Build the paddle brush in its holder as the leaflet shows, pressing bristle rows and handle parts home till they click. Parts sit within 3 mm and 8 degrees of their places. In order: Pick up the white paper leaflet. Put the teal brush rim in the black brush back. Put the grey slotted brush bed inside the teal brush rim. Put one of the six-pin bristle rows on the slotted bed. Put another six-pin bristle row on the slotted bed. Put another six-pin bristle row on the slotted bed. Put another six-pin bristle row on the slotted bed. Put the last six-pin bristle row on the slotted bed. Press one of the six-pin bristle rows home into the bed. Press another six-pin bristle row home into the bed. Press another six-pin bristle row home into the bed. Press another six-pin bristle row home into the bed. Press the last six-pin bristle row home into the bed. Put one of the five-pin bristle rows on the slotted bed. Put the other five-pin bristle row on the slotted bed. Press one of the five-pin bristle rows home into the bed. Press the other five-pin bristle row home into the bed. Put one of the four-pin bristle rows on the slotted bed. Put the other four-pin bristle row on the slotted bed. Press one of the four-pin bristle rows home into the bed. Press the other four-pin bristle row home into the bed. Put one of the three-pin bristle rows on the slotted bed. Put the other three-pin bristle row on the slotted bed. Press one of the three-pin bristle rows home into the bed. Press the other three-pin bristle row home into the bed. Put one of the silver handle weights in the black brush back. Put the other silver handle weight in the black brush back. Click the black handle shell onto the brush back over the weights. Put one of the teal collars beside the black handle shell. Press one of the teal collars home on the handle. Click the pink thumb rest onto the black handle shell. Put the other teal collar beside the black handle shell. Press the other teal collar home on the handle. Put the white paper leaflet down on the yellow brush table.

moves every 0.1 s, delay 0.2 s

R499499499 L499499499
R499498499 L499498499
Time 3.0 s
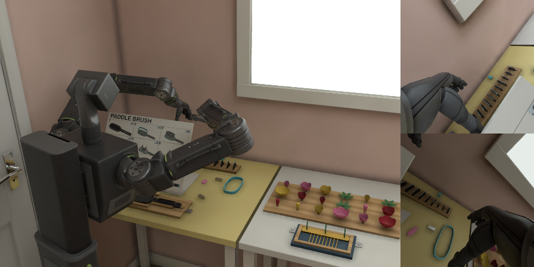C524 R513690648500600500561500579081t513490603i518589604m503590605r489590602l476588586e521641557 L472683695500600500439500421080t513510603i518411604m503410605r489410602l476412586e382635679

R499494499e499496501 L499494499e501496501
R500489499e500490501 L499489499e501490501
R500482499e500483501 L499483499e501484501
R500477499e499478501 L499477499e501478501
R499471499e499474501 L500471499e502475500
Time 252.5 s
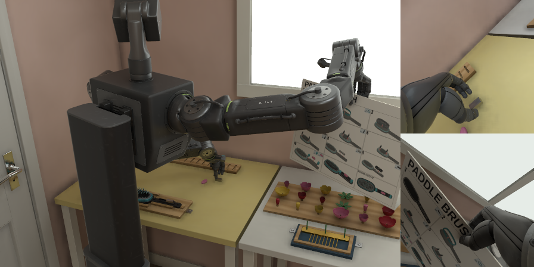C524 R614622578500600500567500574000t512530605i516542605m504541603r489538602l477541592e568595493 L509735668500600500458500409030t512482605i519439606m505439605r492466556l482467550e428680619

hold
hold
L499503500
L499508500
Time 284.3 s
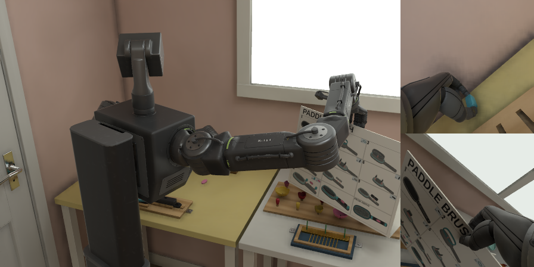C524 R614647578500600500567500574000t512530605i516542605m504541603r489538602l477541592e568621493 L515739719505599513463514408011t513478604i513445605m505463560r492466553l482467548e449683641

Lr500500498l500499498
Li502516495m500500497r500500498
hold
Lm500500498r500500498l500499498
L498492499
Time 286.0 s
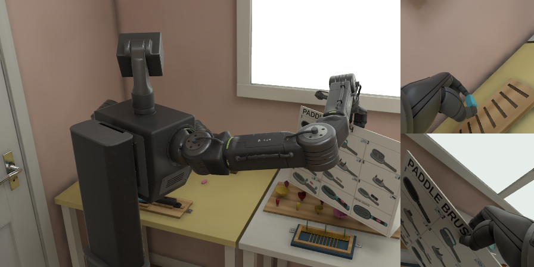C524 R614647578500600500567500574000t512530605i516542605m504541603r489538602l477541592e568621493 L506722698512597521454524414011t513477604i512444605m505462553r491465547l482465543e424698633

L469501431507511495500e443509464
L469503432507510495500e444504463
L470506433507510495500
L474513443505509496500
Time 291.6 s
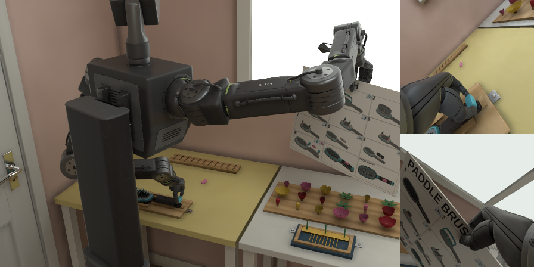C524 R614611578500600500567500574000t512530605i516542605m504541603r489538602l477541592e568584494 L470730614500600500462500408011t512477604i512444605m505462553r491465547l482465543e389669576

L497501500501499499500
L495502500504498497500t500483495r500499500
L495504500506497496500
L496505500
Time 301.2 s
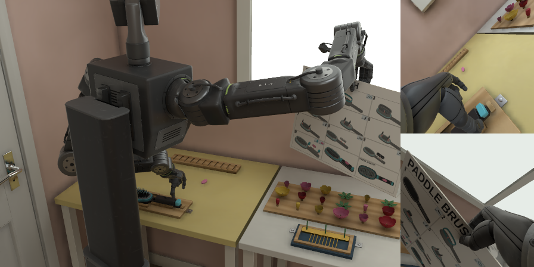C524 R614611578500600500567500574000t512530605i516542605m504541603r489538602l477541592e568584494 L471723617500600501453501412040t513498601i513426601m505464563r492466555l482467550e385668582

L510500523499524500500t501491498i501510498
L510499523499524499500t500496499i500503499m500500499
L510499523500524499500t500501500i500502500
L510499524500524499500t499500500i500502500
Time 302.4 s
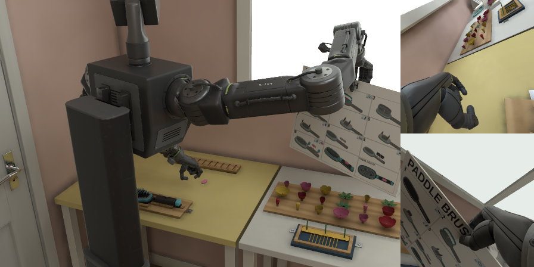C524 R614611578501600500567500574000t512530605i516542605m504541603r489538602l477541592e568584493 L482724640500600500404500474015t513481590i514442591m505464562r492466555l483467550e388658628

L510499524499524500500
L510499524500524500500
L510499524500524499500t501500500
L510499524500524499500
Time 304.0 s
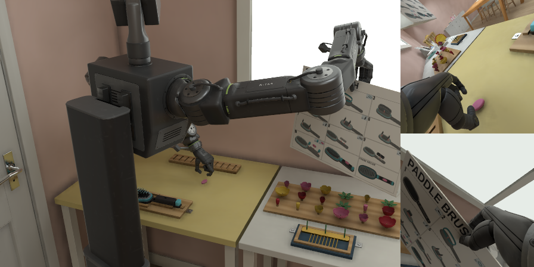C524 R614611578500600500567500574000t512530605i516542605m504541603r489538602l477541592e568584493 L494734666500600499419500559016t514481590i514441592m505464563r492466556l482467550e426652645

hold
hold
hold
hold
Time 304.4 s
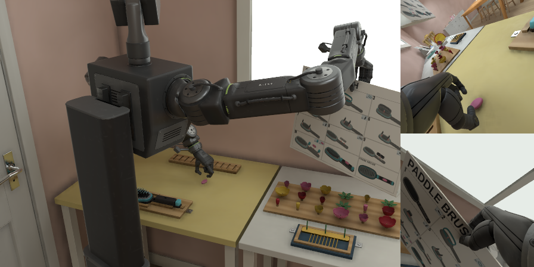C524 R614611578500600500567500574000t512530605i516542605m504541603r489538602l477541592e568584493 L494735666500600500419500559016t514481590i514441592m505464563r492466556l482467550e426652645

hold
hold
hold
hold
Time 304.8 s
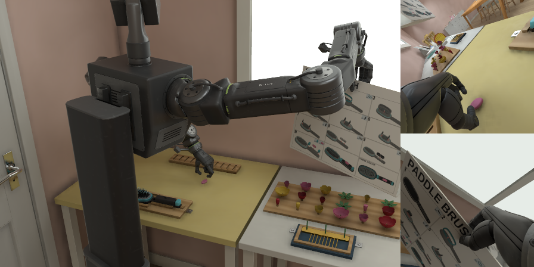C524 R614611578500600500567500574000t512530605i516542605m504541603r489538602l477541592e568584493 L494735666500600500419500559016t514481590i514441592m505464563r492466556l482467550e426652645

hold
L499499499
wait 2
L498505499
L498512498
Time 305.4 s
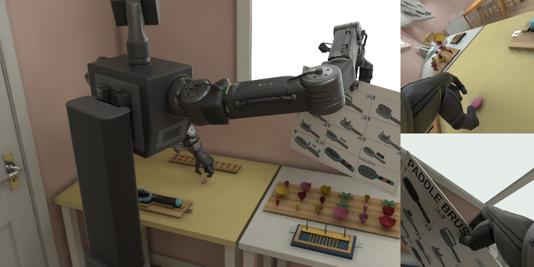C524 R614611578500600500567500574000t512530605i516542605m504541603r489538602l477541592e568584493 L494735666500600500419500559016t514481590i514441592m505464563r492466556l482467550e426652645

L498519499
L498520499
L499514499
L499507499
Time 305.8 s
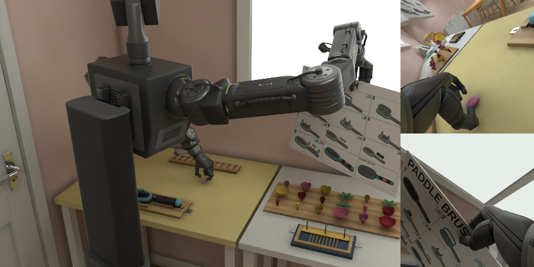C524 R614611578500600500567500574000t512530605i516542605m504541603r489538602l477541592e568584493 L494739665500600500419500559016t514481590i514441592m505464563r492466556l482467550e429653643

hold
Lt500497500i500503500
Lt500495500i500505500
Li500505500
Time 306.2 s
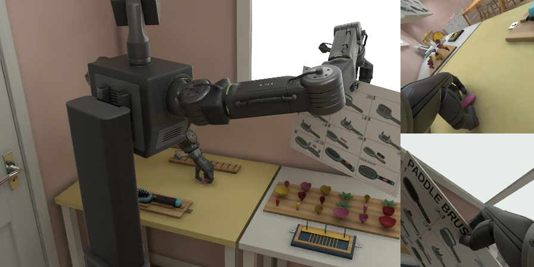C524 R614611578500600500567500574000t512530605i516542605m504541603r489538602l477541592e568584493 L494742665500600500419500559016t514481590i514441592m505464563r492466556l482467550e434654641

Lt500497500i500505500
Lt500498500i500505500
Lt500498500i500505500
Lt500502500i500501500
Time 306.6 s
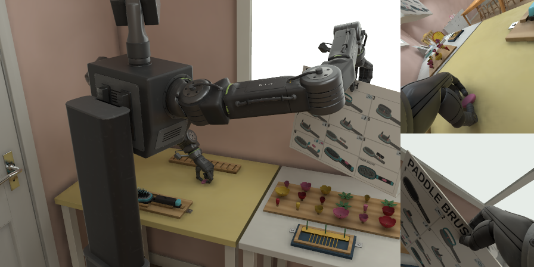C524 R614611578500600500567500574000t512530605i516542605m504541603r489538602l477541592e568584493 L494742665500600500419500559008t514476590i515447592m505464563r492466556l482467550e434654641

Lt501498498i501504497m500500499r500500499l500500499
Lt501493497i502507496m500500497r500500497l501500498
Lt501490496i502508495
Li501508496m500500497l501500498
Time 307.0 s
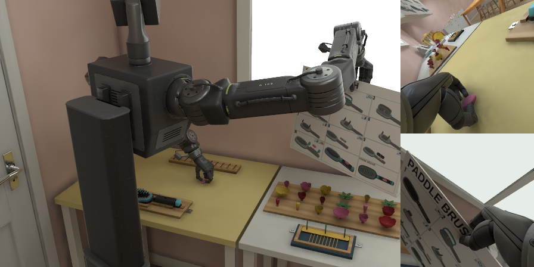C524 R614611578500600500567500574000t512530605i516542605m504541603r489538602l477541592e568584493 L494742665500600500419500559007t515476590i515449591m505464562r492466555l482467550e434654641

Lt500490496i501510495m500500497r500500498l501500498
Lr500500498
Lm500500497r500500498l500500498
Lr500500498l500500498
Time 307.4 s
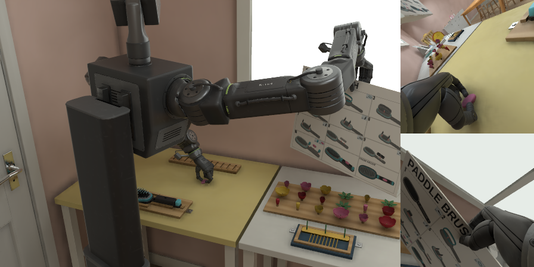C524 R614611578500600500567500574000t512530605i516542605m504541603r489538602l477541592e568584493 L494742665500600500419500559006t515475590i515449592m505464558r492466552l483467547e434654641

hold
Lm500500498r500500498l500500498
L498492500
L498477500e477493513
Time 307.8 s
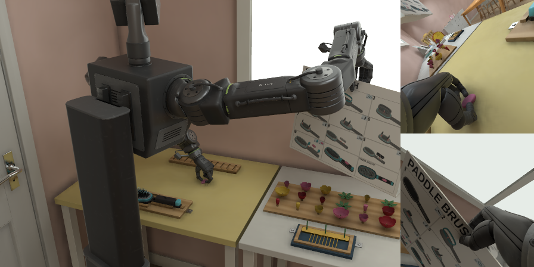C524 R614611578500600500567500574000t512530605i516542605m504541603r489538602l477541592e568584493 L494742665500600500419500559006t515475590i515449592m506464555r492467550l483467545e434654641

L497461499500499499500m500499499r500499499l500499499e461486521
L495448496500497499500
L491448491499492499500
L487458485499486500500
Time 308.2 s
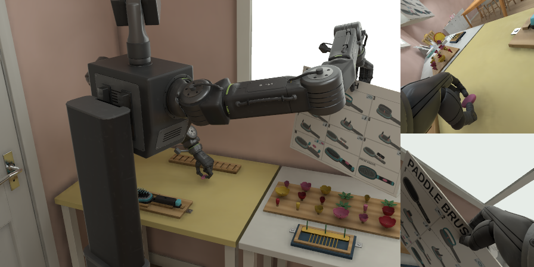C524 R614611578500600500567500574000t512530605i516542605m504541603r489538602l477541592e568584493 L494735666500600501419500558006t515475590i515449592m506463554r492466548l482467544e427652644

L483473481499480500500m500499499r499499499l500499500
L482486478499477500500
L481493478499476499500
L481497478499476499500
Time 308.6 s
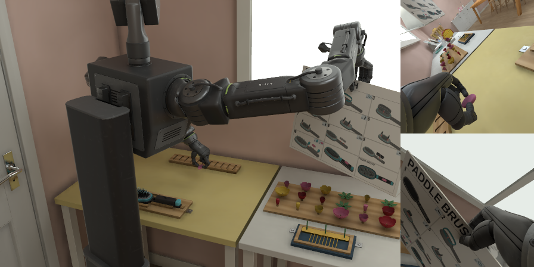C524 R614611578500600500567500574000t512530605i516542605m504541603r489538602l477541592e568584493 L490722661499600501410499544007t515475590i515449592m505462553r492465548l482466543e410646650

L481498478499476499500
L482498478499476499500
L482499477499477499500
L482499478499477499500
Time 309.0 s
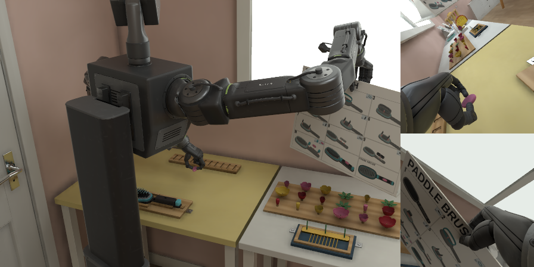C524 R614611578500600500567500574000t512530605i516542605m504541603r489538602l477541592e568584493 L484721654500600501402499518007t515475590i515449592m505462552r491465547l482465543e398643649

L482500478500476499500
L482499479500476500500
L482500479500475500500
L482499479500476500500
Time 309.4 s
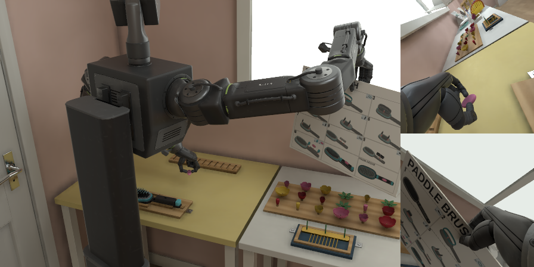C524 R614611578500600500567500574000t512530605i516542605m504541603r489538602l477541592e568584493 L479721647500600500400500492007t514475590i515449591m505462552r491465547l482465543e389646643

L482500479500475499500
L482500479501476500500e482515465
L481500480501475500500
L481500479501476500500
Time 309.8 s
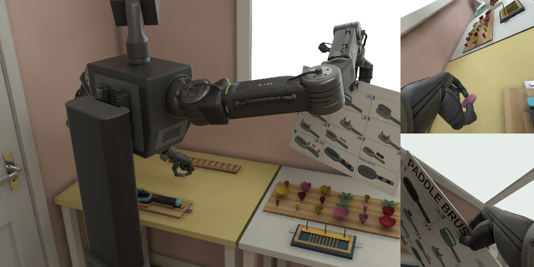C524 R614611578500600500567500574000t512530605i516542605m504541603r489538602l477541592e568584493 L473721640500600499406500465006t514475590i515450591m505462552r491465547l482465543e381651632

L481500479500476500500
L481501479500476500500
L482501479500476500500
L482500479500476500500
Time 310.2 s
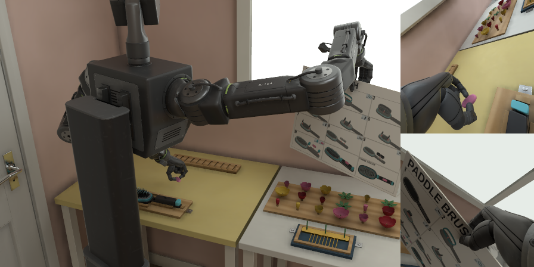C524 R614611578500600500567500574000t512530605i516542605m504541603r489538602l477541592e568584494 L468721633501600500419500441006t514475591i515450591m505462552r491465547l482465543e376655620

L482501479500476501500
L481502478500475501500
L482507478500476501500e500508458
L483513480501478500500
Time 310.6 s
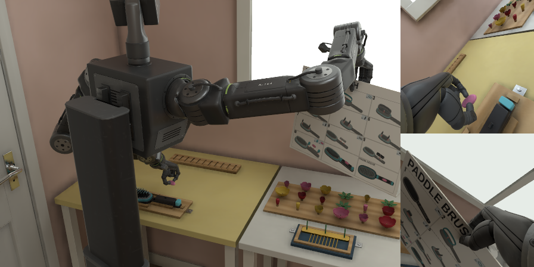C524 R614611578500600500567500574000t512530605i516542605m504541603r489538602l477541592e568584494 L462721627501600500438500421006t514475591i515450591m505462552r491465547l482465543e373659606

L487519484500482500500
L491524489500488500500
L495521494t502490494i502508496r500499499
L497514497
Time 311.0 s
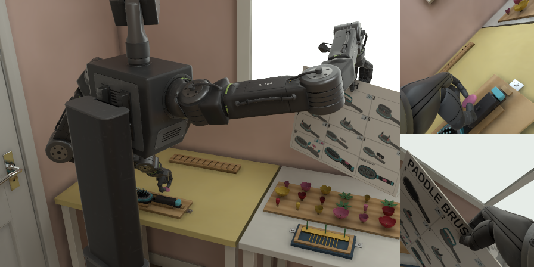C524 R614611578500600500567500574000t512530605i516542605m504541603r489538602l477541592e568584494 L457725621501600500459500409006t514475591i515450591m505462552r491465547l482465543e373661593

hold
hold
Lt501493496i500506498l500500499
Lt500496497i499503499
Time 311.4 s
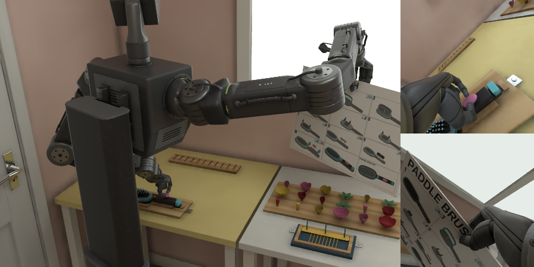C524 R614611578500600500567500574000t512530605i516542605m504541603r489538602l477541592e568584494 L457730620501600500462500407006t515475591i516450591m505462552r491464547l482465543e375662589

hold
Lm500501501r500500501l500500501
hold
hold
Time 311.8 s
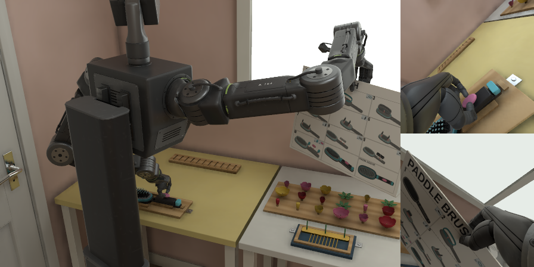C524 R614611578500600500567500574000t512530605i516542605m504541603r489538602l477541592e568584494 L457730620500600500462500408006t515475590i515449592m505462552r491464547l481465542e375662589

hold
hold
hold
hold
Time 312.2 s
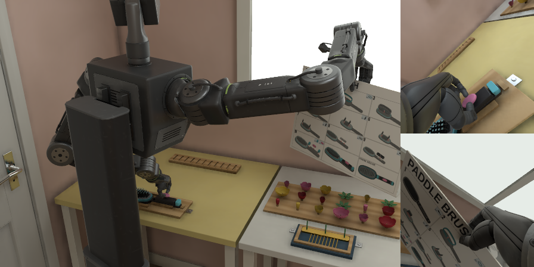C524 R614611578500600500567500574000t512530605i516542605m504541603r489538602l477541592e568584494 L457730620500600500462500408006t515475590i515449592m506463553r491464548l481465543e375662589

L499501501
hold
hold
hold
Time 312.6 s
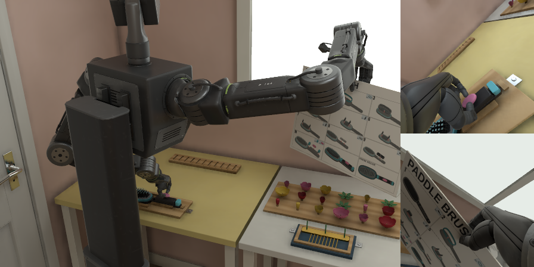C524 R614611578500600500567500574000t512530605i516542605m504541603r489538602l477541592e568584494 L457730620500600500462500408006t515475590i515449592m506463553r491464548l481465543e375663589

hold
L498500500499501501500
L498502501497502502500
L498504502496503502500
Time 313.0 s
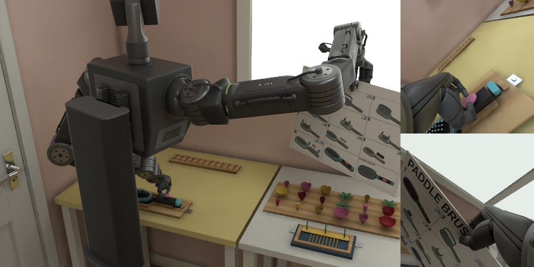C524 R614611578500600500567500574000t512530605i516542605m504541603r489538602l477541592e568584494 L457730620500600500462500408006t515475590i515449592m506463553r491464548l481465543e375663589

L498506502
L498506501498501501500
Lt500496498i501505498l501500500
L499498500500500500500i501506497
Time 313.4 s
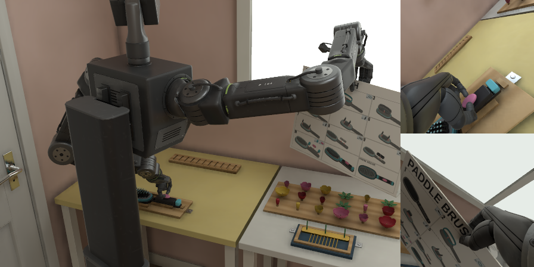C524 R614611578500600500567500574000t512530605i516542605m504541603r489538602l477541592e568584494 L456731620498600496460496409006t515475590i515449592m506463553r491464548l481465543e375663592

hold
Lr500500499
Lt500495498m500499499l500500499
hold
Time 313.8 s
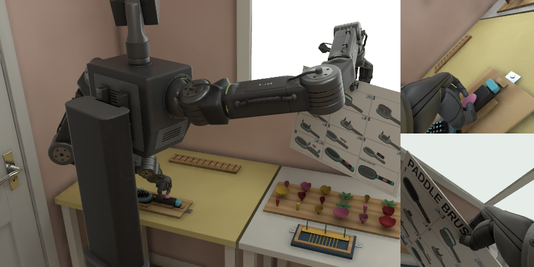C524 R614611578500600500567500574000t512530605i516542605m504541603r489538602l477541592e568584494 L456731620498600496460496409006t515475590i515449592m506463553r491464548l482465543e376663592

hold
L499497500499500500500
L499495500
hold
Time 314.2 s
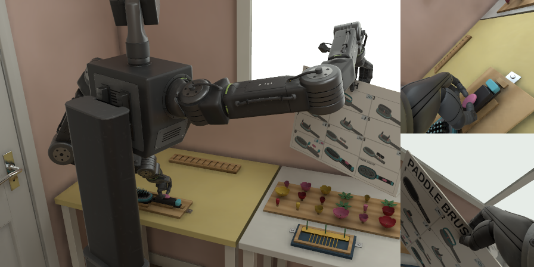C524 R614611578500600500567500574000t512530605i516542605m504541603r489538602l477541592e568584494 L456731620498600496459496409007t515475590i515449592m505462552r492464547l482465542e375663592

L498497500
hold
L498499500500500499500
hold
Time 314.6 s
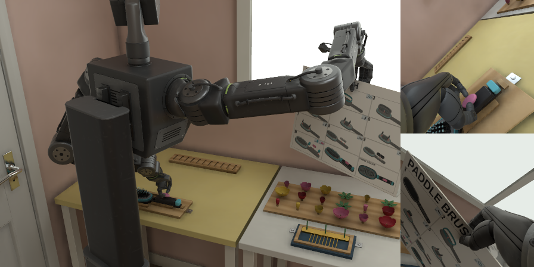C524 R614611578500600500567500574000t512530605i516542605m504541603r489538602l477541592e568584494 L456730620498600495460495409007t515475590i515449592m505462552r492464547l482465542e375663592

L499500500
hold
hold
hold
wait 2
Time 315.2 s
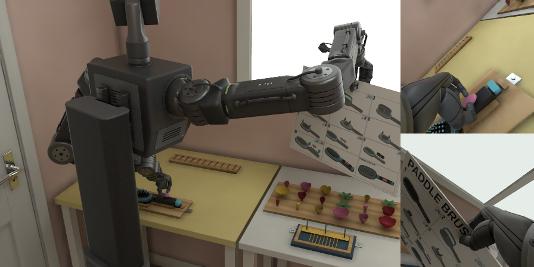C524 R614611578500600500567500574000t512530605i516542605m504541603r489538602l477541592e568584494 L456730620498600495459495409007t515475590i515449592m505462552r492464547l482465542e375662592

L499501500499500500500
L499503500498499501500
L499505500497499501500
L499506500
L499506500
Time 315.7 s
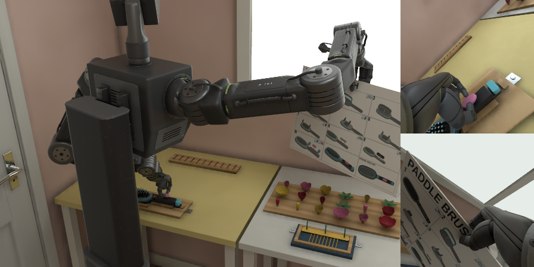C524 R614611578500600500567500574000t512530605i516542605m504541603r489538602l477541592e568584494 L456731620498600494460494409007t515475590i515449592m505462552r492464547l482465542e375663592

hold
hold
L499500500i501507497
Lt500494498i501508497
